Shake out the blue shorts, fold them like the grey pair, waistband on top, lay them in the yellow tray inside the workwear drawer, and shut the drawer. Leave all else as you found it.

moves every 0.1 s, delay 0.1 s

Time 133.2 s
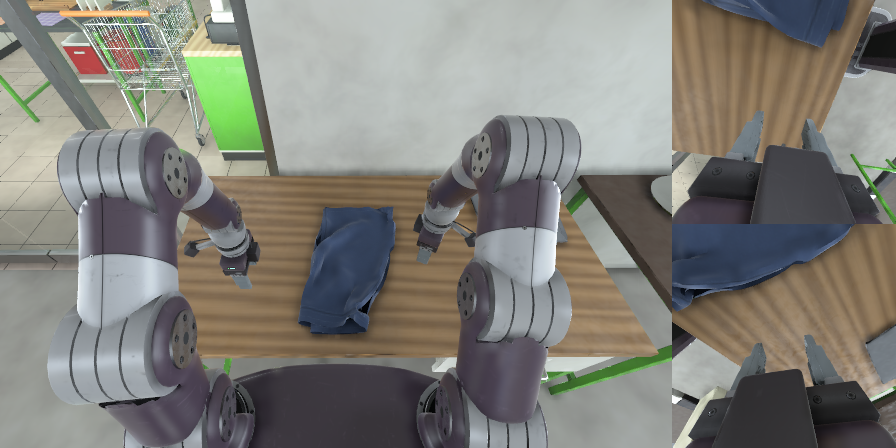C552 R560670360507600507548491587057e552556316 L445670341500600500499500400056e448552305 E500552

R490503492500497500500 L505502496500500500510
R480507484499493501500 L512505494
R475509479498491501500 L515507492
R474510478498490501500 L516507491
R472511477498490501500 L517508491
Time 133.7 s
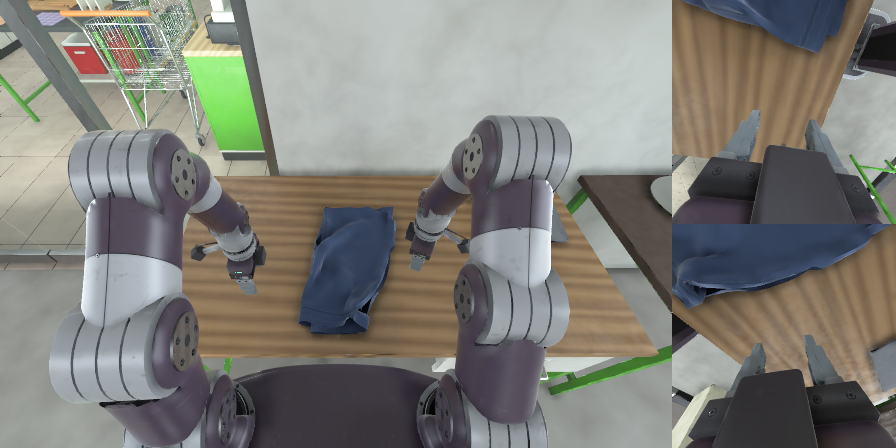C552 R554672355506600506541492591057e549555316 L449672339500600500499500400066e450552306 E500552

R471512476498490501500 L518508491
R470512475498489502500 L519509490
R469512475498489502500 L519508490
R470512476498489502500 L519508490
R470511476498489502500 L518508491
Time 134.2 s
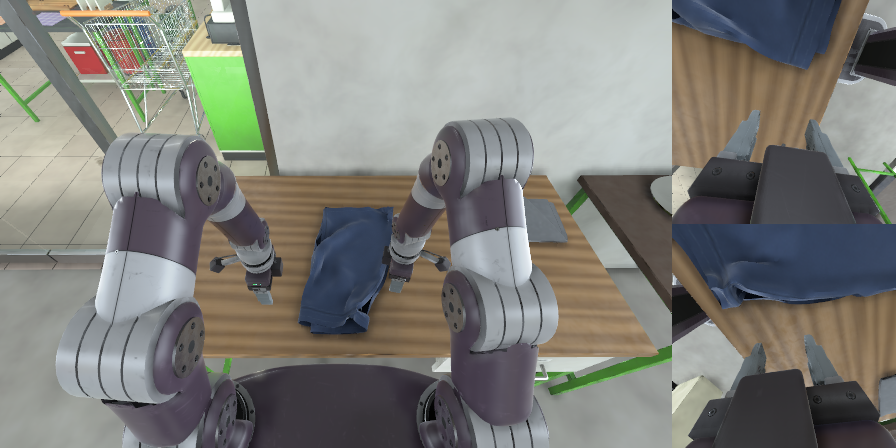C552 R536680342503600503521496598057e537557317 L459677334499600500499500400066e458555307 E500552

R471511476498490501500 L518508491
R473511478499491501500 L517508491500499499500
R475511479499491502500 L516507491
R478509481498492502500 L514506492
R487505487499495501500 L509503495
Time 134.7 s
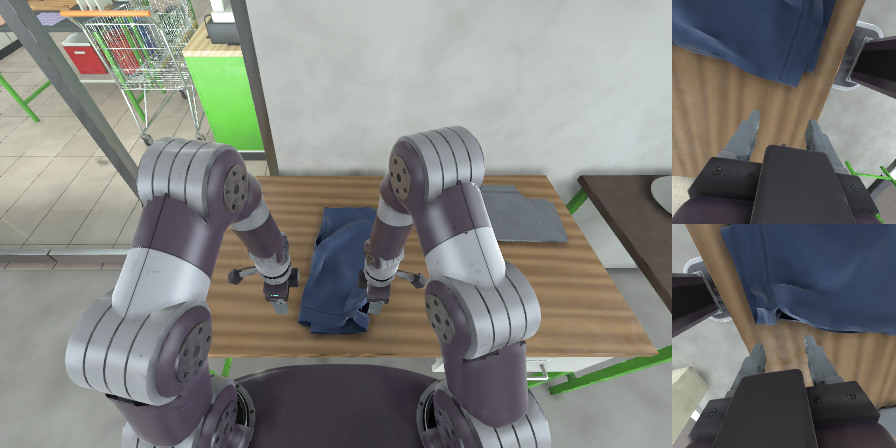C552 R523685332501600501505499600057e528560316 L467681330500600500500500400066e463557308 E500552

R495501495
hold
hold
R491504501500500500507 L497499500
R482508502 L495499500
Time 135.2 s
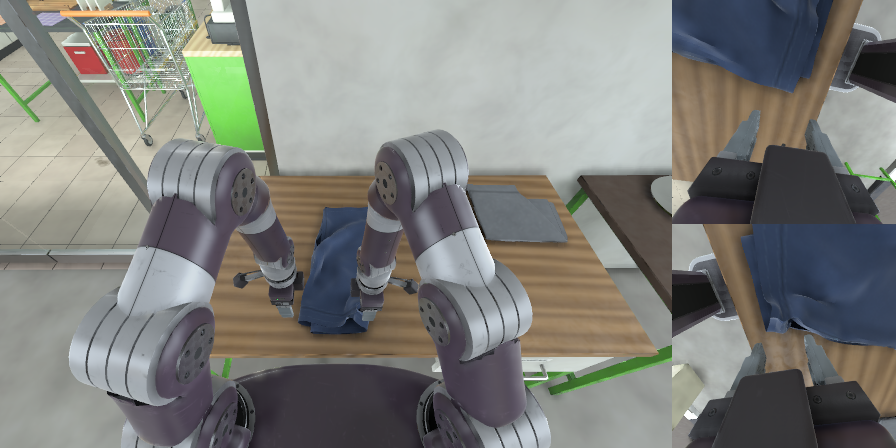C552 R519687329500600500500500600057e524561316 L469682329500600500500500400066e464558308 E500552

R478511503 L493499499
R480513503 L492500499
R484516502 L492500499
R488518501 L493499499
R494518500 L493499499
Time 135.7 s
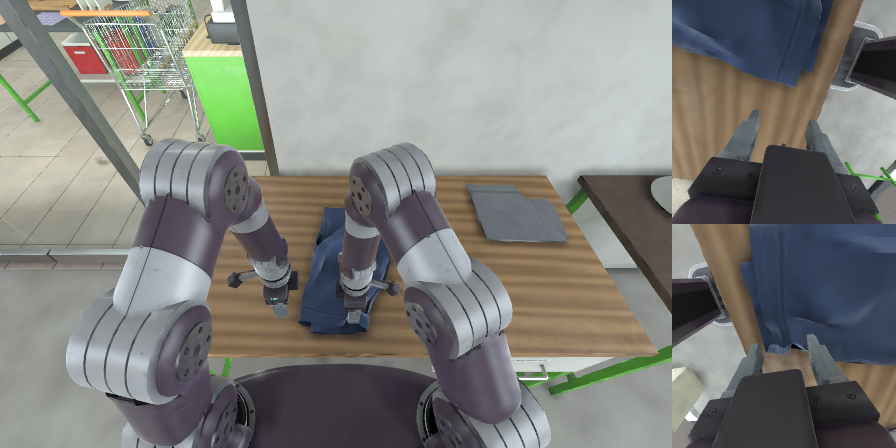C552 R509694331500600500500500600064e515570319 L466682329500600500500500400066e462558308 E500552

R498519499 L493499499
R500519499 L493499499
R500518499 L494499499
R500511499
hold
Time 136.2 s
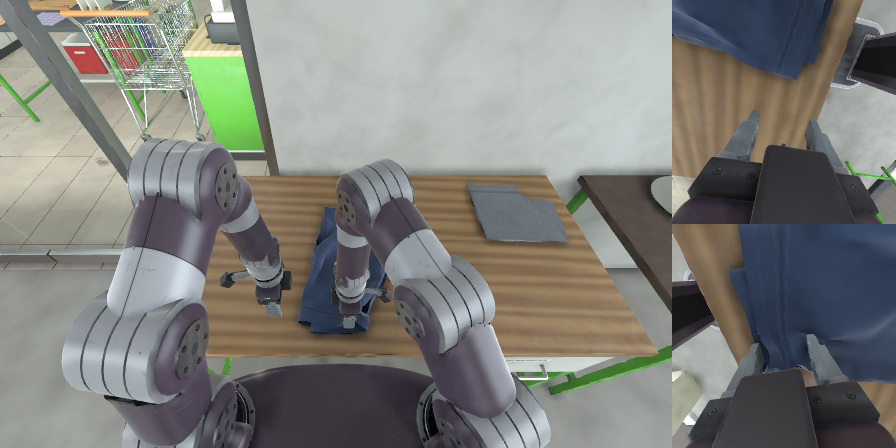C552 R508704331500600500500500600064e513578322 L462682329500600500500500400066e459557308 E500552

hold
R501499499
hold
hold
hold
R501499500
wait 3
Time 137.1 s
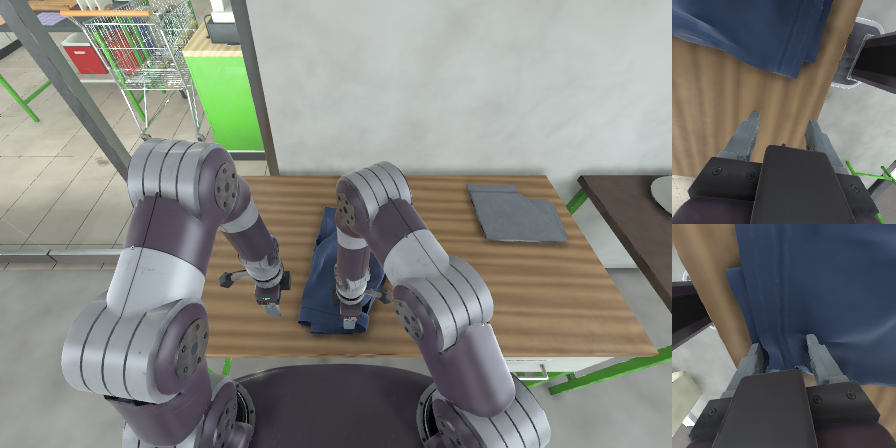C552 R508705331500600500500500600064e513579322 L462682329500600500500500400066e459557308 E500552

hold
R501499499500500500490
R501499499500500500490
R500500499500500500490
R500500499
hold
R501499499500500500497
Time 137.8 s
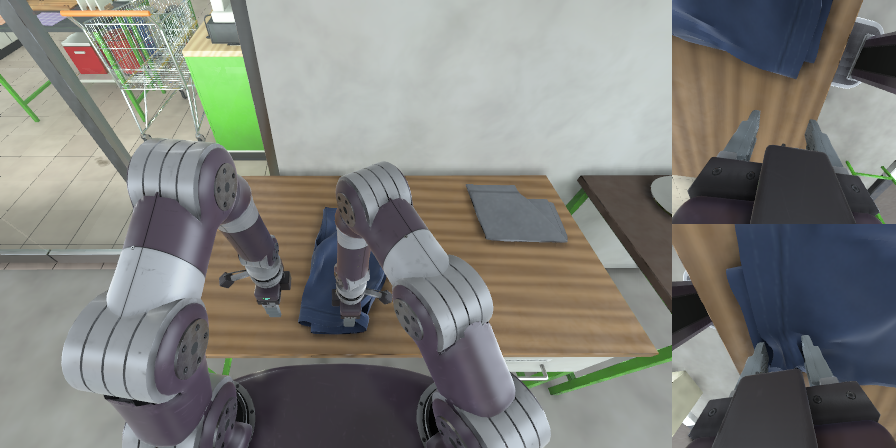C552 R508705331500600500500500600050e513579322 L462682329500600500500500400066e459557308 E500552

hold
hold
R500499499500500500490
R500499499500500500490
R500499499500500500494
